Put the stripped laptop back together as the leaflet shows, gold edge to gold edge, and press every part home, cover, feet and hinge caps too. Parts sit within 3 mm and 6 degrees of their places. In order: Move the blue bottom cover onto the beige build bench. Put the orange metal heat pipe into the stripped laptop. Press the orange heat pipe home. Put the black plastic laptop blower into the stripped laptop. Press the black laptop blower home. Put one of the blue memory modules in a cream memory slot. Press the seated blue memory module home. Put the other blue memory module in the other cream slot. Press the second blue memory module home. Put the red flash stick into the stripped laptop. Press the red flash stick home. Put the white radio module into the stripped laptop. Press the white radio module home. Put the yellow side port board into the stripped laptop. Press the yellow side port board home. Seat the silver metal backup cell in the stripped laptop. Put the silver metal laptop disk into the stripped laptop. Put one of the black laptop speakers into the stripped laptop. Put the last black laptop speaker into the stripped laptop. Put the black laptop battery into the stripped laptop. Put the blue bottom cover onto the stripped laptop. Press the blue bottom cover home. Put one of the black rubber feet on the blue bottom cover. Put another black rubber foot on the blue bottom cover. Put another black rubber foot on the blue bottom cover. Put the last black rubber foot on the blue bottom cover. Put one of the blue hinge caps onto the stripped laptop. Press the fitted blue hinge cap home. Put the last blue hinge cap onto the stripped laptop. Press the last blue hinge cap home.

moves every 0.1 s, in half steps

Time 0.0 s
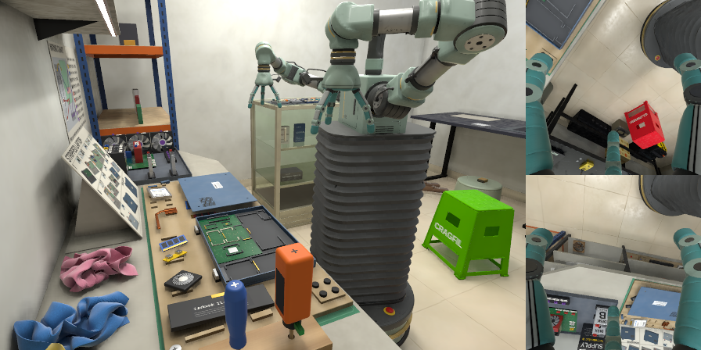C520 R500549628500600500509500400142t500418647i571541647m429541647e539515681 L547541444500600500491500600142t500582647i571459647m429459647e616484428

R502498501 L502498501
B503498502
B509493507
B519485514
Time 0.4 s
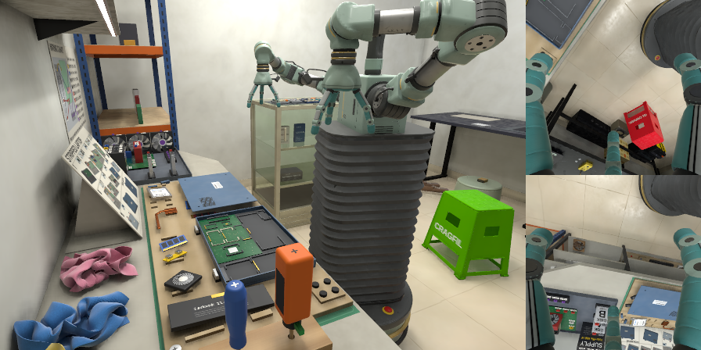C520 R498548628500600500510500401142t500418647i571541647m429541647e536515682 L547541443500600500489500599142t500582647i571459647m429459647e615484429

B528477521
B537471526
B544467531
B549463535
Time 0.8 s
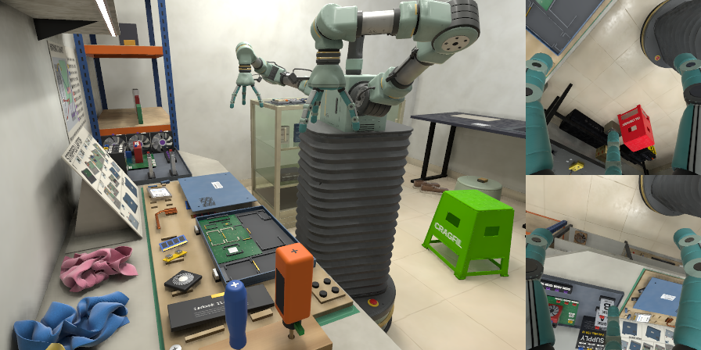C520 R474549630500600500518500402142t500418647i571541647m429541647e512515685 L538541450500600500481500598142t500582647i571459647m429459647e609483440

B552461538
B553460539
B553460539
B550462537
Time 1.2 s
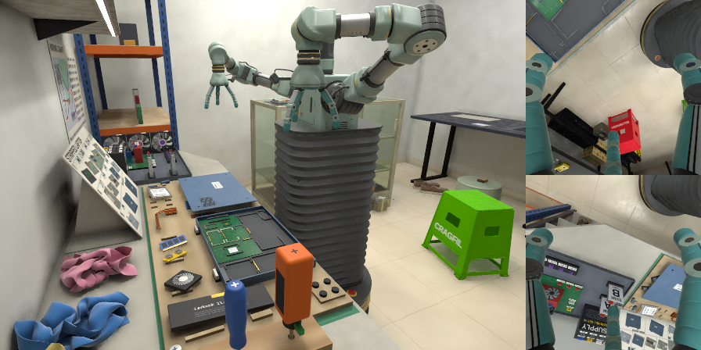C520 R447549628500600500528500404142t500418647i571541647m429541647e474515687 L528541456500600500472500596142t500582647i571459647m429459647e599484454

B546465533
L506498500 B539469528
B532475523
B523482517
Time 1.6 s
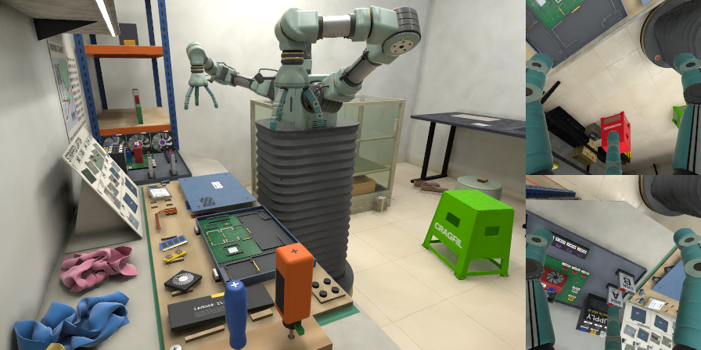C520 R421549625501600500537500407142t500418647i571541647m429541647e446515687 L518541461500600500463500593142t500582647i571459647m429459647e590484465

B513490510
hold
hold
hold
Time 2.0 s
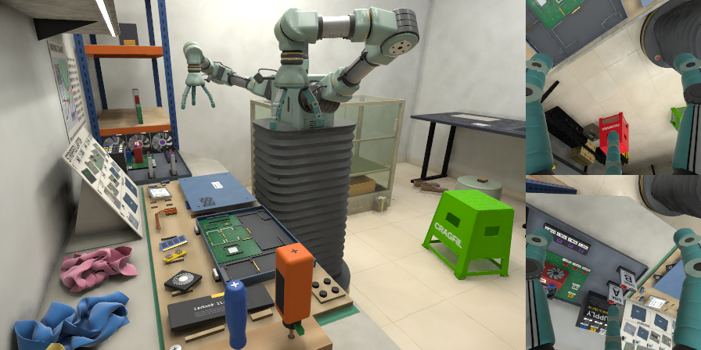C520 R419548624500600500538500407142t500418647i571541647m429541647e440515686 L518541461500600500462500592142t500582647i571459647m429459647e589484467

hold
hold
hold
hold
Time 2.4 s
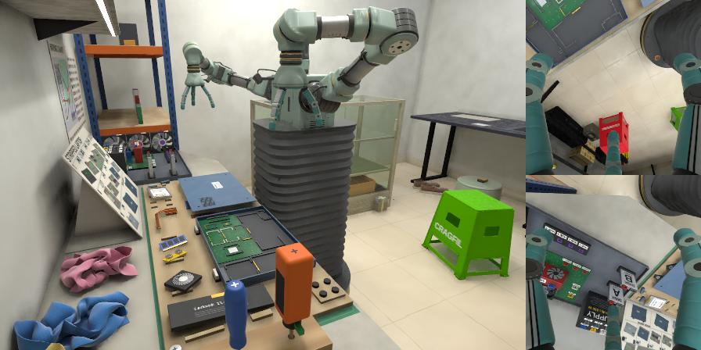C520 R418549624501600500538500407142t500418647i571541647m429541647e440515686 L517541461500600500462500592142t500582647i571459647m429459647e588484467

hold
hold
hold
hold
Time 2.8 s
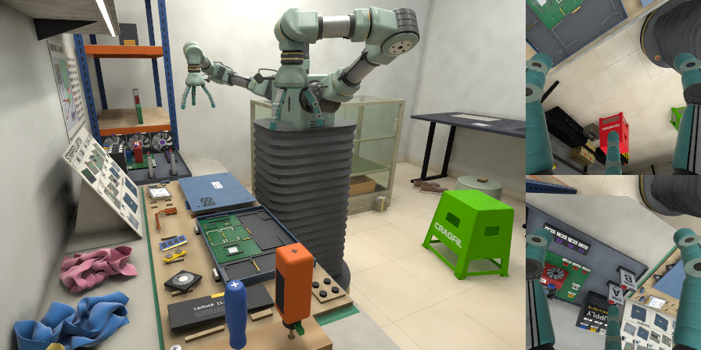C520 R419549624500600500538500407142t500418647i571541647m429541647e440515686 L518541461500600500462500592142t500582647i571459647m429459647e588484467

hold
R507508483498494499500t500507500i494497500m506497500 Lt500493500i494503500m506503500
R513520462496486501500t500512500i490494500m510494500 Lt500488500i489506500m511506500
R522536433493474502500t500511500i490494500m510495500 Lt500489500i490506500m510506500
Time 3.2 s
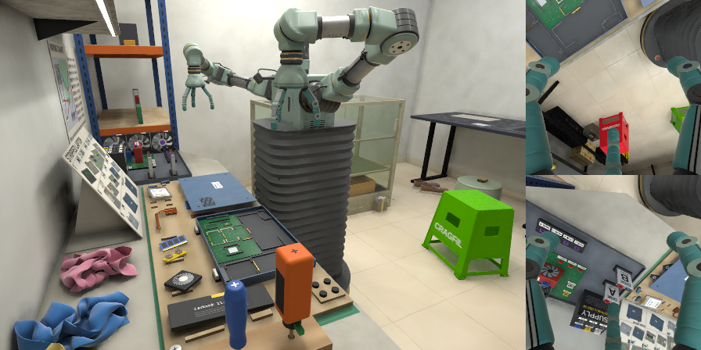C520 R419550621500600499540499409133t500425647i565537647m435537647e439516684 L518541461500600500462500592134t500575647i565462647m435462647e588484467

R525546414491468502500t500508499i491495499m509495499 Lt500491500i491506500m509506500
R529554400489462501500t500506500i491495500m509495500 Lt500494500i491506500m509506500
R531556394489460501500t500505500i490495500m509494500 Lt500495500i490506500m510506500
R532558393489460501500t500506500i490494500m510494500 Lt500495500i490505500m510505500
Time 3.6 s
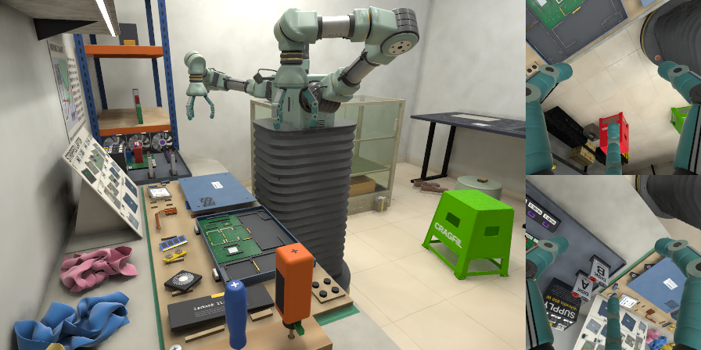C520 R424560603500600494561495421106t500436647i551530647m449530647e432522674 L518541461500600500462500592105t500564647i551471647m449471647e588484467

R532556393487460500500t500507500i490494500m510494500 Lt500493500i490505500m510505500
R532558393487460500500t500508500i490494500m510494500 Lt500492500i490506500m510506500
R532558393487460502500t500508500i490494500m510494500 Lt500492500i490506500m510506500
R531558394489460503500t500508500i490494500m510494500 Lt500492500i490506500m510506500
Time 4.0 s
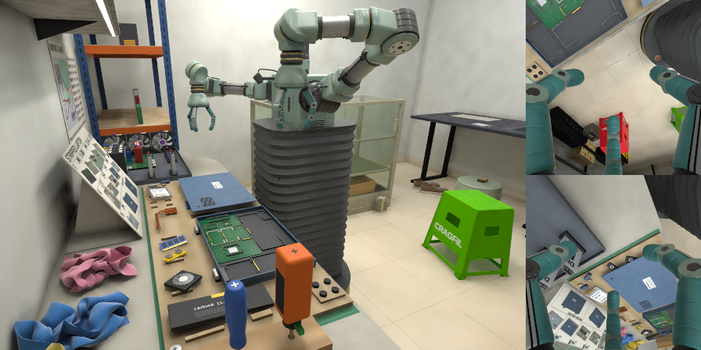C520 R429571583502599487578491438080t500446647i539522647m461522647e427530660 L518541461500600500462500592080t500554647i539477647m461477647e588484467

R529556394489460503500t500509500i496497500m504498500 Lt500491500i496502500m504502500
R529556394489460501500t500508500i495497500m505497500 Lt500492500i495503500m505503500
R529558394487460500500t500512500 Lt500489500
R530562398487462500500t500504499i493496498m507496498 Lt500496499i493504498m507504498
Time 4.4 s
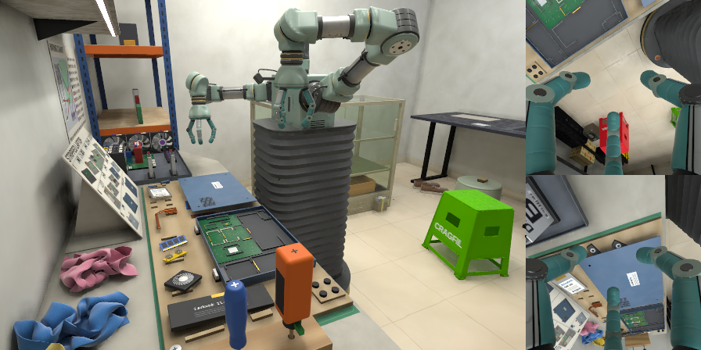C520 R434581564505598482591488459063t500458647i533519647m467519647e424538645 L518541461500600500462500592064t500542647i533481647m467481647e588484467

R528564406487462502500t500515497i480489493m521488493 Lt500485496i480511493m520511493
R523572421489464503500t500502500i498499500m502499500 Lt500497499i498501499m502501499
R517576441489466503500t500501501i506504502m494504502 Lt500499501i506496502m494496502
R511574464491472502500
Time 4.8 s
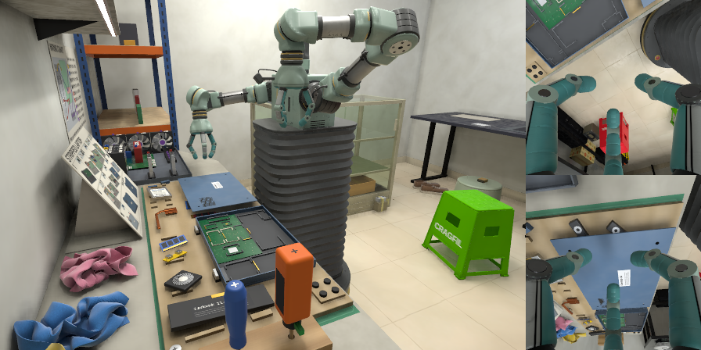C520 R438594551508597478597487480054t500463646i529517646m471517646e425546634 L518541461500600500462500592054t500538646i529483646m471483646e588484467

R505562483493478502500
R503538497
Li501500500m499500500
R501502502498498499500m499500500
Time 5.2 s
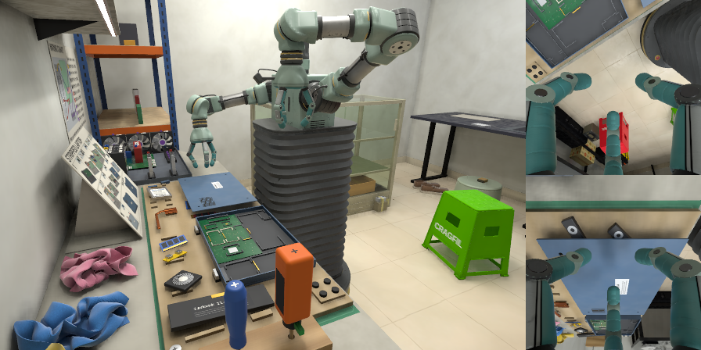C520 R438600549509597476598487488059t500462647i532519646m468519647e426552633 L518541461500600500462500592059t500538647i532481647m468481647e588484467

R501498502i501500500
hold
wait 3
R501496504 L503496505
R503494505 L505494506
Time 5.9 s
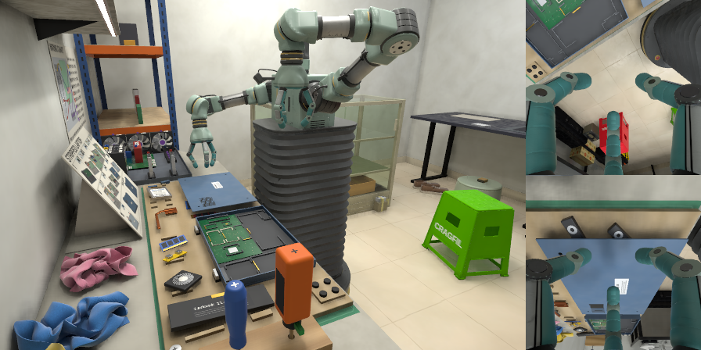C520 R438600549510597476598487489059t500462647i533519646m467519647e426552633 L518541461500600500462500592060t500538647i533481647m467481647e588484467

hold
L503494505
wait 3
L501498502
L502500501500496500500
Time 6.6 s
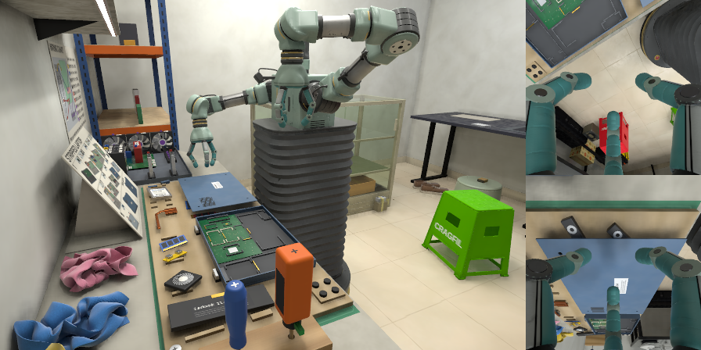C520 R438600550510597476598487489059t500462647i533519646m467519647e426552633 L518541461500600500462500592060t500538647i533481647m467481647e588484467

L505504497501490502500
L509510492503480505500
L513516485507472506500
L514524481508462507500
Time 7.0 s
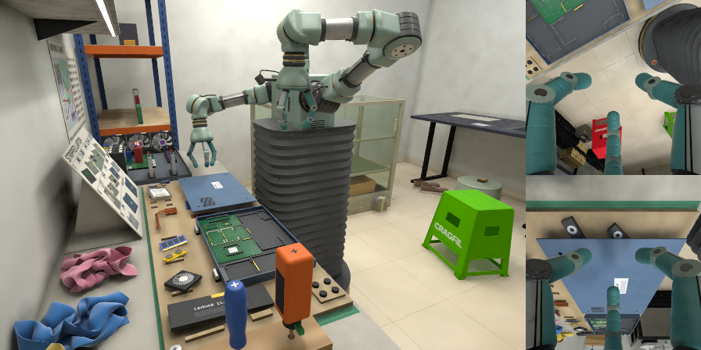C520 R438600550510597476598487489059t500462647i533519646m467519647e426552633 L519542460498600501455498589060t500538647i533481647m467481647e590486466

L513534477512452508500
L511544476514444508500
L509552476518438509500
L504562478521434506500e517584470
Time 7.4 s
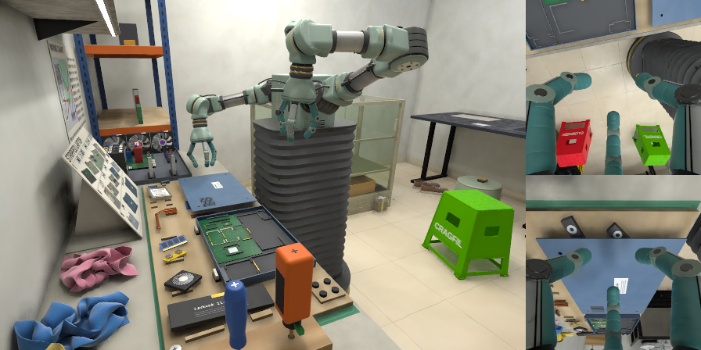C520 R438600550510597476598487489059t500462647i533519646m467519647e426552633 L520549456492599508432489573060t500538647i533481647m467481647e595496463

L495570480524430505500e510592467
L485578487527428502500e498600464
L473582494530428498500e487600465
L462586503531428494500e475604464
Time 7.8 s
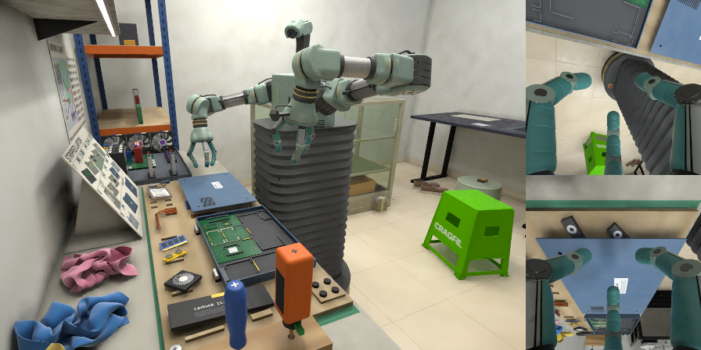C520 R438600549510597476598487489059t500462647i533519646m467519647e426552633 L519561452484597518409478536060t500538647i533481647m467481647e596512457

L449586512532430491500e461602463
L437584521531432488500e446596463
L427578529528436483500
L419572535525440480500
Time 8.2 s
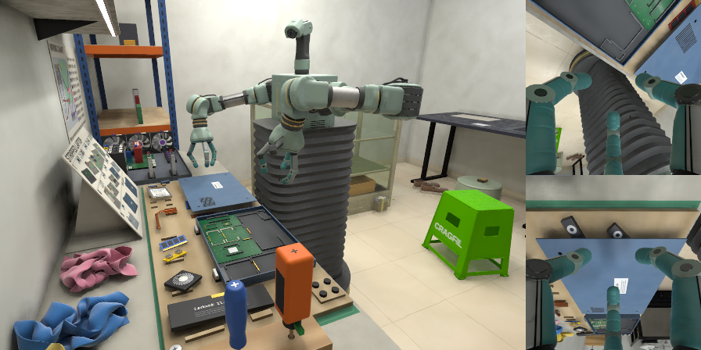C520 R438600550510597476598487489059t500462647i533519646m467519647e426552633 L508578455480593530402483487060t500538647i533481647m467481647e589528452

Re501502496 L413564541523444480500e412568472
L412556543517448478500e407548475
L412544545513450477500e399534481
L414534546507454475500e396526484
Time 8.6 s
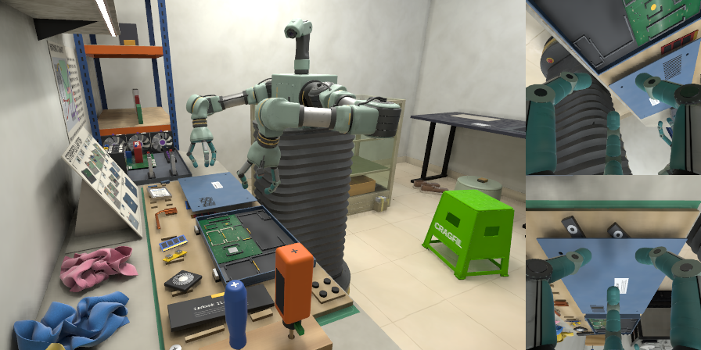C520 R438600549510597476598487488059t500462647i533519646m467519647e426552633 L495588461481592534409497459060t500538647i533481647m467481647e574538447

L421526543503458476500e399516489
L427520541500462479500e410502492
L435514535497466482500e416492496
L443508529494468484500e425490499
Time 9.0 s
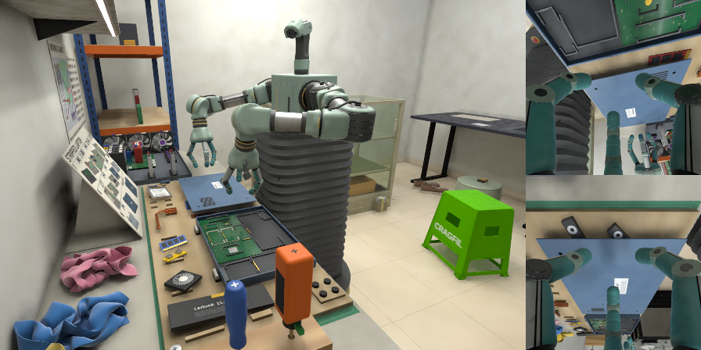C520 R438600550510597476598487489059t500462647i533519646m467519647e426552633 L481593468486594533422510438060t500538647i533481647m467481647e558539446

L451502525492472485500e433488501
L461500520491476487500e439486503
L470498516492482491500e453486503
L478498512493486494500e466488503
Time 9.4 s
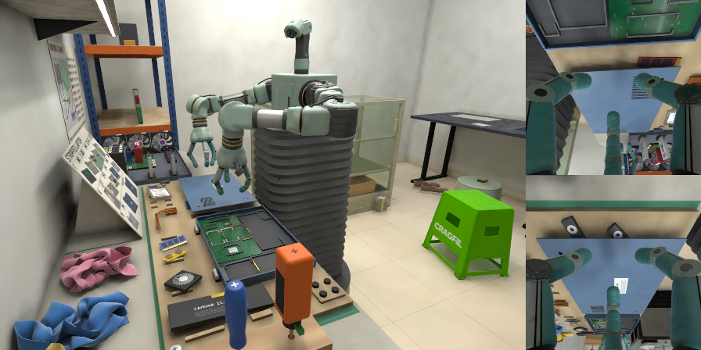C520 R438600550510597476598487489059t500462647i533519646m467519647e426552633 L473594471490596527434514426060t500538647i533481647m467481647e548537446

L485496508
hold
L499498504500498500500
hold
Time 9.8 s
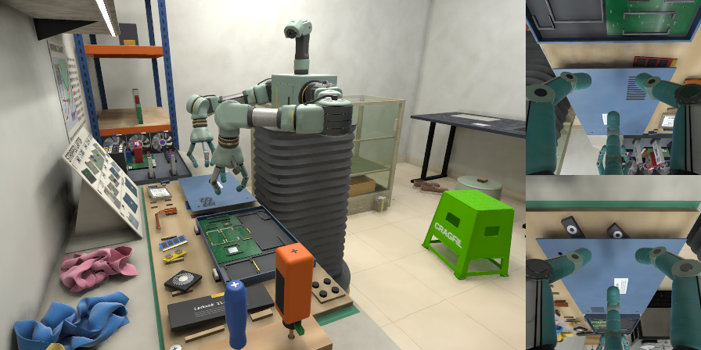C520 R438600550510597476598487489059t500462647i533519646m467519647e426552633 L470594472490597524438513423060t500538647i533481647m467481647e545536447

hold
L501496502
L501498502
R498510508 L498512506
R492524512 L497532512
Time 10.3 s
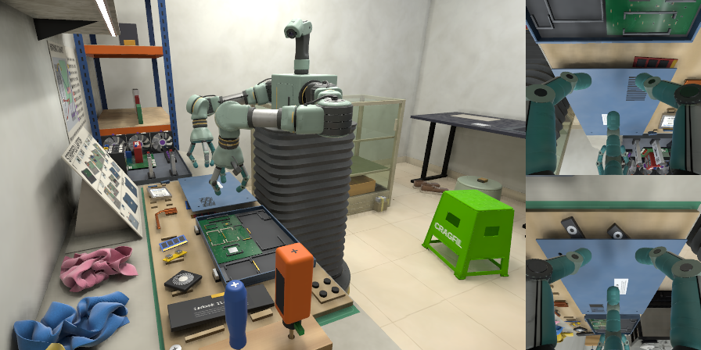C520 R438601550510597476598487489059t500462647i533519646m467519647e426553633 L470595472490596524438513422060t500538647i533481647m467481647e546536447

R491538516 L493552517498500499500
R489542516 L492562519
R493538510 L493558517
R499530504 L496548513
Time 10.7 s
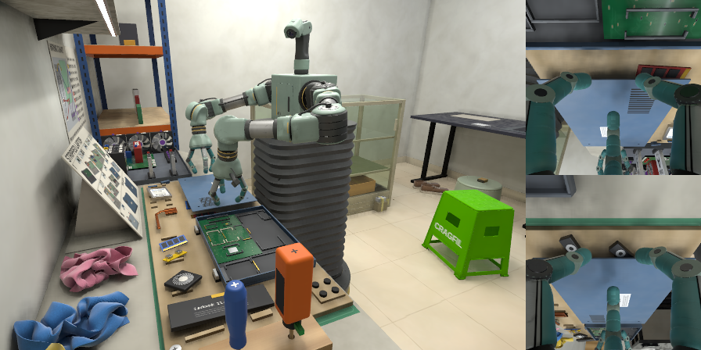C520 R436608552510597476598487488059t500462647i533519646m467519647e427557636 L468606475491597524438513422060t500538647i533481647m467481647e543541447

R503518497 L497534512
R506512493 L499524510
R506506493 L497514512
R507502492 L498506514
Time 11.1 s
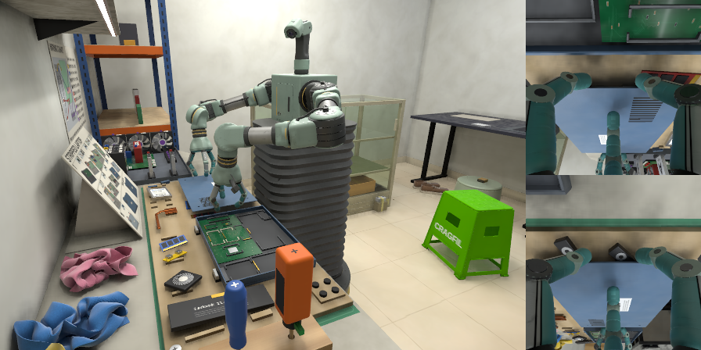C520 R437611550510597476598487489059t500462647i533519646m467519647e428559635 L468610476490597524438513422060t500538647i533481647m467481647e542543448

R505500491 L495500515
R505498491 L495496515
R505498491 L495496517
R507496490 L495496517
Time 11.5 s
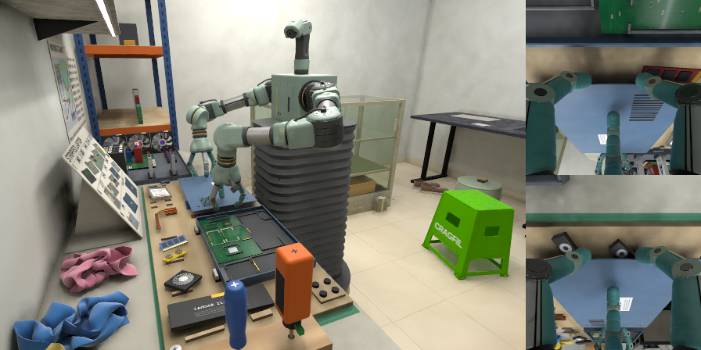C520 R437611549510597476598487488060t500461647i534518646m467519647e428559633 L467611478490597523439513422061t500539647i534482647m467481647e541544448

L495498515
Ri498502500 L496498513
Li498498500
Ri497503500 L499498512502502501500t500496499i497497500
Rt500504499i497504500
R506496493 L499496512t500497500m501500500
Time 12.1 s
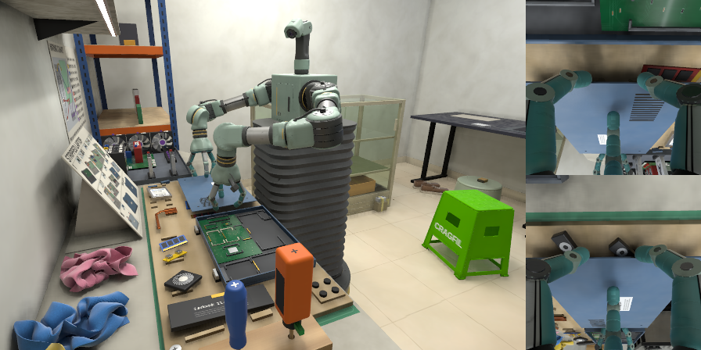C520 R438611549510597477598487487062t500460647i535517646m467519647e428559632 L467611479490597523440512421062t500540647i535483647m467481647e540544448

R506482495t500505499i496504500 L499480512t500495499i493501499m505503499
R507462496t500503500i495502500m503499500 L499460512t500492498i489503497m509505497
R512444508t500506499i491498499m507496499 L504444522t500490498i487504497m510506497
R520436523t500510498i487495497m511494497 L514436537499502502500t500492499i489502498m504503499
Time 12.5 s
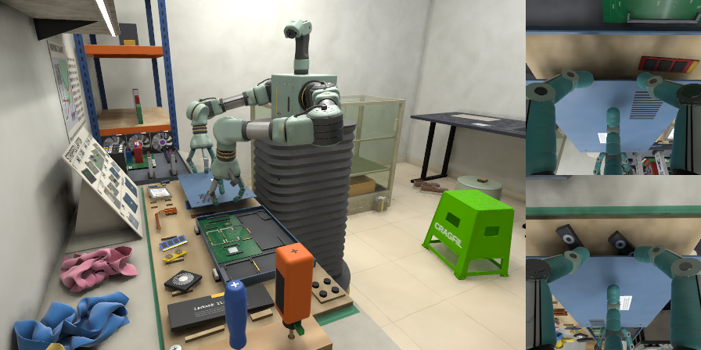C520 R438607549510597477598487487059t500460647i534516647m470517646e427556632 L467606479490597523439512421054t500540646i534484646m475486644e541542448

R532448547t500509498i490497498m506496498 L528448562t500493499i492501499m499499501
R542468569498498501500t500507499i493500499m501500500 L538466582t500495499i495499499m496497501
R548484585t500505499i495501499m496502501 L544482598502502501500t500495499i496498499m495497501
R548492591t500504499i496502499m495503501 L544490605t500496499i497498500m496498501
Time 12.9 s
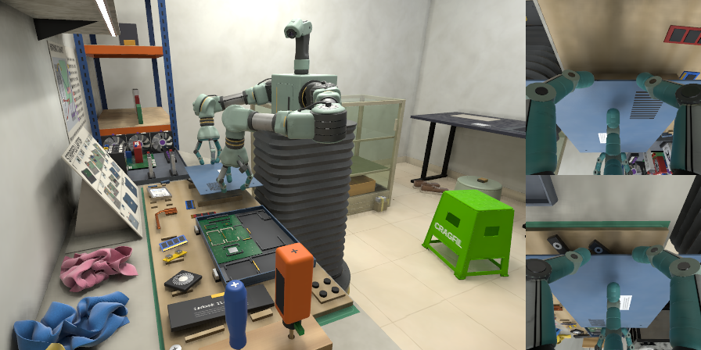C520 R444600561508597476599488487054t500461647i533514646m474515645e426553642 L473600492490597522440511421056t500539647i533485646m473484645e542540447

R539494595i497503500 L537492609i497497500m497498501e474504505
R528496598t500503500i498503500m497502501 L526494610t500497500i498497500m497499501
R510498601m497501501 L507496610
R494500600t500502500 L490498612m498499500
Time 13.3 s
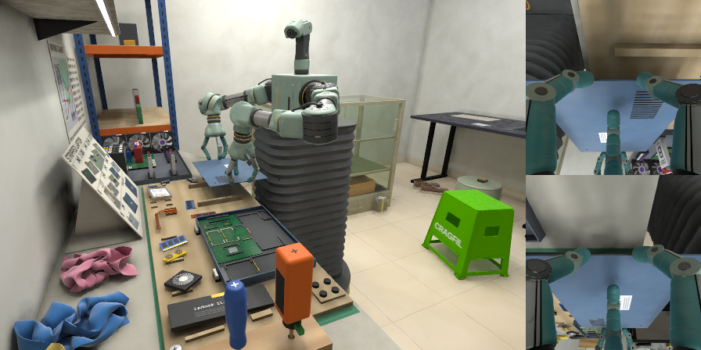C520 R448600578509597476599488487057t500461647i533515646m470517646e429553658 L477599509490597522440511421058t500540647i533485646m470483646e537541448

R479500600m498501500 L476498612
R469502597i498504500 L468498609t500497499
R464502596 L462500608
R462502595 L461500605
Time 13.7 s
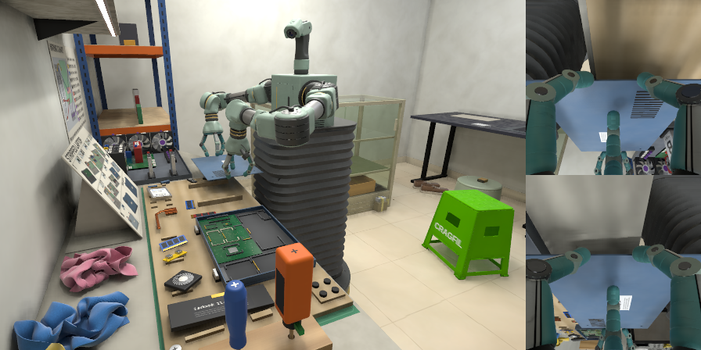C520 R442601595509597476598488488058t500461647i533514646m468518646e435551677 L472600526490597522440512421059t500540647i533485646m469482646e520544454

R462500595i498504500 L461500605t500495499i496498500m502501500
R462500593i497503500m502499500 L461500605t500493499i494500499m505503499
R462502593 L461500605i493500499e403512569
R462502593 L461500605t500494499i495499499m502501499e407510575
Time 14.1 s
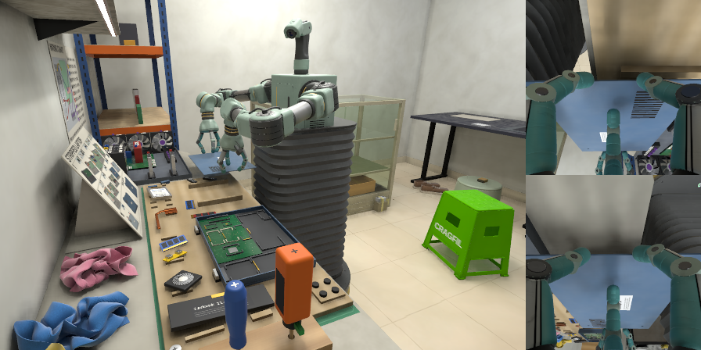C520 R435602612509597476598488488058t500461647i534514646m470517646e444548693 L465600543490597522440512421055t500539647i532485646m473484645e502547465

R464502594 L461500605t500495499i496499499m499499500e412510578
R464500594 L461500605t500496500i497498500m498498501e417510584
R464502594 L461500605i498498500m497498501e422510588
R463500591 L459500603t500497500e428506589
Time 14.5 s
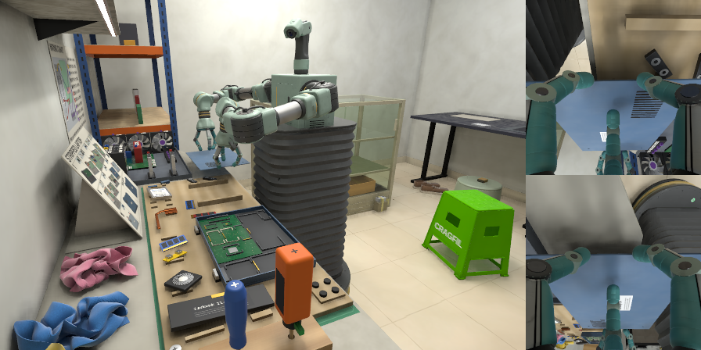C520 R428603629509597476598488488057t500461647i534514646m470517646e454544704 L458601560490597522440512421057t500539647i532484646m470483646e488548479

R463502589 L462502601i499498500
R464504587 L462504599
R470518575 L468516587i499497500m499500500
R478532560 L475530572
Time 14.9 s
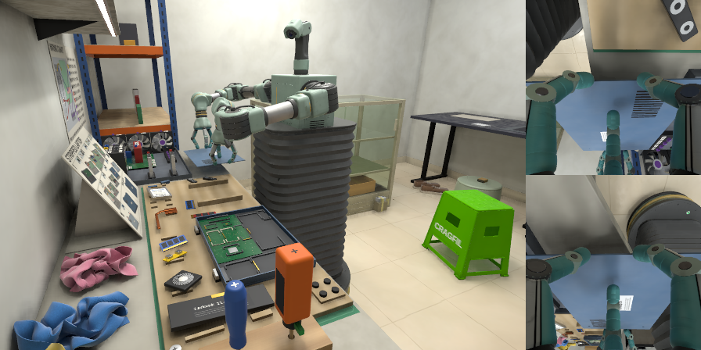C520 R422605643509597476598488488058t500461647i534514646m470517646e461541711 L453602574490597522440512421058t500540647i532484646m470482646e478549494

R489546536 L484544547t500497499
R495550517 L492550529
R501550502 L495552515m499499500
R504546495 L500548508
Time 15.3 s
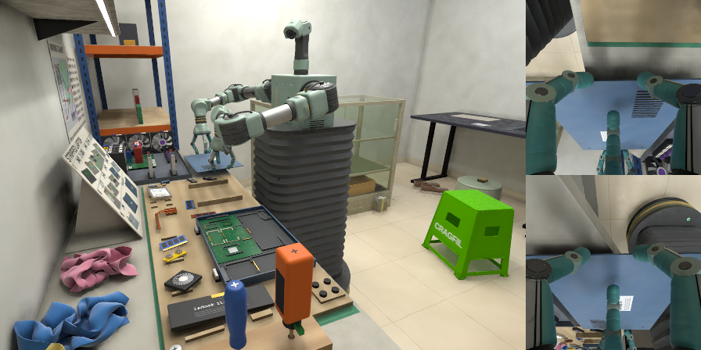C520 R419614648509597476598488488058t500461647i534514646m470517646e463542712 L450612580490597522440512421059t500540647i533484646m469482646e476555499

R506532493 L500534506t500495499i497499500m501501500
R506518493 Lt500494499i495500499m504502499
Lt500493499i494500499m504503499
Lt500494499i495500499m502501500
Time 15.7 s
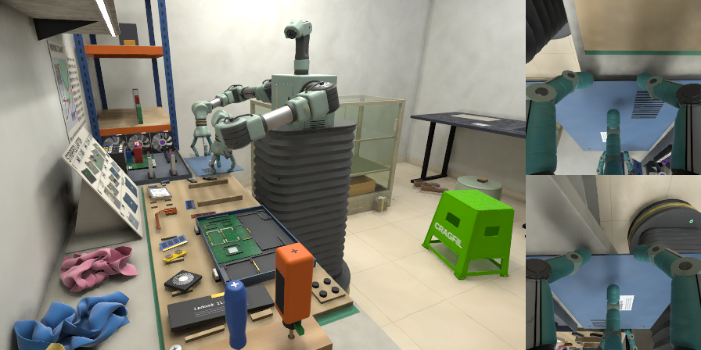C520 R419617648508597476599489488057t500462646i534515646m470517646e462543711 L451616580490597522440512421057t500540647i533484646m471484645e477558500

Lt500495499i496500499
Lt500496500i497499500m498499501
L499498504i498499500
R508508494 L501500504t500497500i498498500
R509510492 L501502504m498499500
R510514493 L501504504
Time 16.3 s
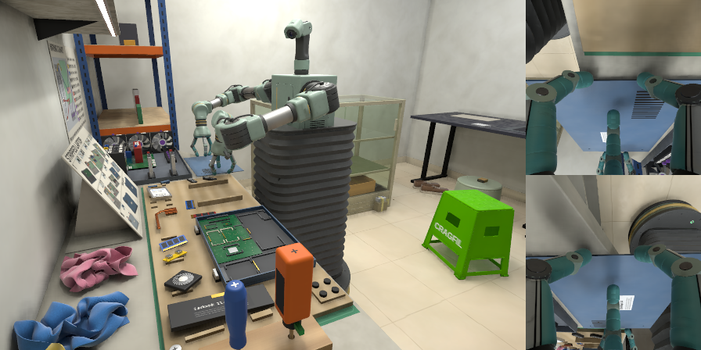C520 R419617648507597476599490488057t500463646i534516646m470517646e462543711 L451616580490597522440511421059t500540647i533484647m470483646e477558500

R510516493 L501504504
R502498501500500500500 L501498502
hold
hold
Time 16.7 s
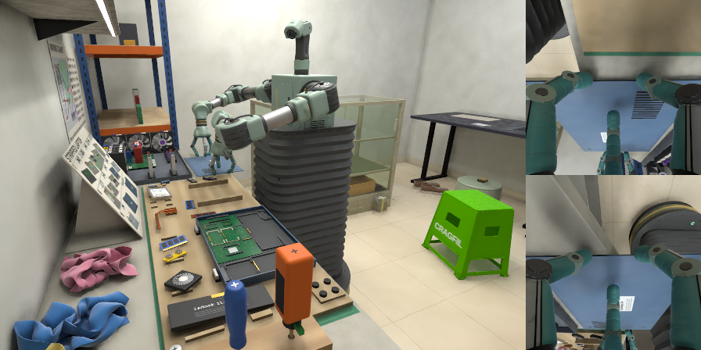C520 R419617649506597477599491488056t500464646i534517646m470517646e463543712 L450616580490597522439512421059t500539647i533483647m469482646e477559500

Lm502501500
hold
L502498501500500500500
R502498501 L502498499502502501500
R500496508 L507496490
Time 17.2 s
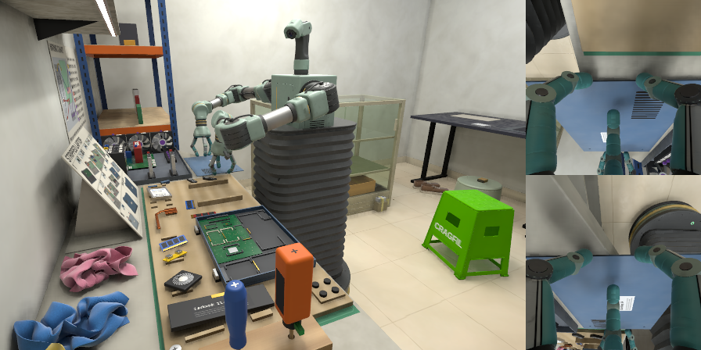C520 R418617649507597476599490488056t500464646i534517647m470517646e463543712 L450616580490597522439512422057t500538647i532482647m471483646e477558500

R496496513i498502500m498501500 L512492481
R494496519t500498500i499502500m497502500 L514486473i500499500m497498501
R494490519i501501500 L514464475t500501500i502499500
R495478517t500498500 L510436480m497498500
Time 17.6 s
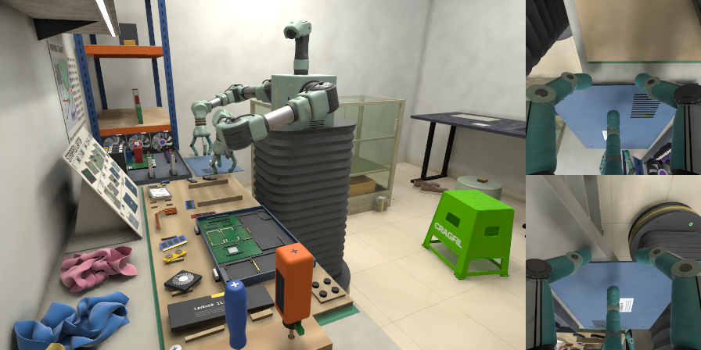C520 R417617652507597476599490488059t500462646i532519646m468519646e463543712 L452613576490597523438512422058t500538647i532481647m468482647e479557496

R494460513 L513410477
R495442509 L519400464498500499500
R498428506 L530404442496500499500
R504420501 L539418418493500496500
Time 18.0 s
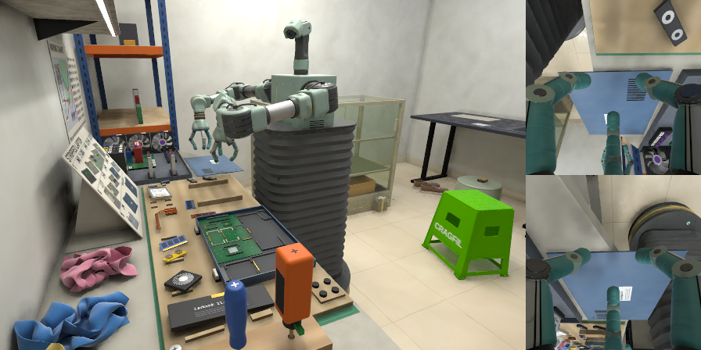C520 R416607654507597476599490488060t500462646i533519646m467519646e465540713 L455597569490597522439511422060t500538647i533481647m467481646e480547490

R511414491502500501500 L548430401493500496500
R519414478506500502500 L552436392491500495500
R524416467510500503500 L553440390491500495500
R531420457510500501500 L552440392491502495500
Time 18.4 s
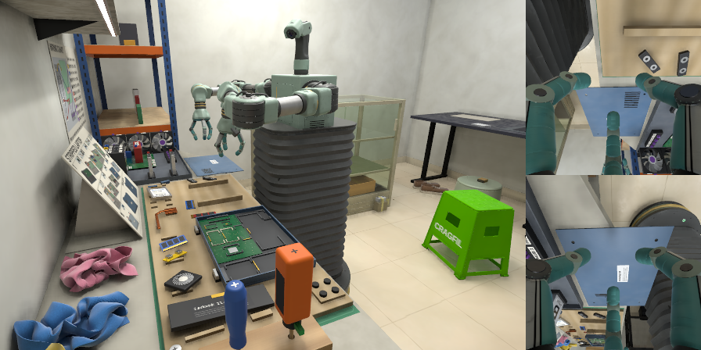C520 R419593650506598480599492487060t500462646i533519646m467519646e465537714 L464586551492598517439509421060t500538647i533481647m467481646e489537476

R534422454512500501500 L551440392491502495500
R537422452512500501500 L551440392491502495500
R537422451512500503500 L552438392491500495500
R537422451510500503500 L553440390491500495500
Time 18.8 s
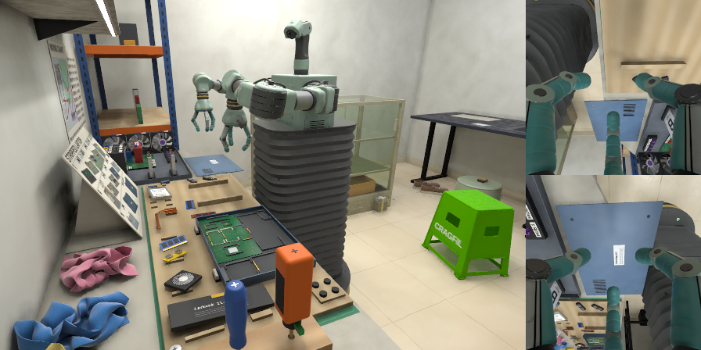C520 R424582643505599485599494487060t500462646i533519646m467519646e459536710 L471577534494599513438506421060t500538647i533481647m467481646e503528463

R537422451510500503500 L553440390491500495500
R536420450512500503500 L552440392491500495500
R537422451512500501500 L552440392491500495500
R537422451512500501500 L552440392491500495500
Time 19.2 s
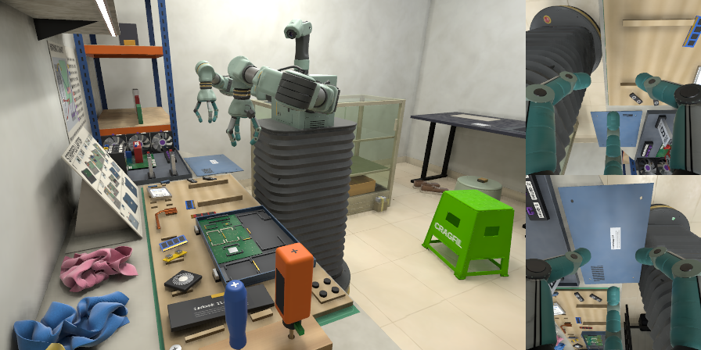C520 R430567634502600493599497486060t500462646i533519646m467519646e451532702 L481566513497600507439504421060t500538647i533481647m467481646e521520454

R535426452510500501500 L552440392491502495500
R533430458510500503500 L551440396491502495500
R529442465508498502500 L545448409491500495500
R522454473506500502500 L536458427
